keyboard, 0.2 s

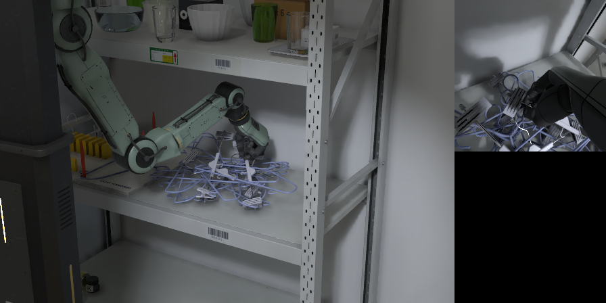R 51 795 2145, -30 87 38, 95 26 15, 0, tips 20 49 147, 32 64 150, 7 63 150, -14 52 66. Base. Camera 901, 0 35 94, 100 1 0

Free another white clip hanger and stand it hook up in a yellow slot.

> a2 r20 s5 i5 q4 j4 thumb 1 12 -4 index -2 -6 -3 middle 0 -6 -4 ring 0 -1 3
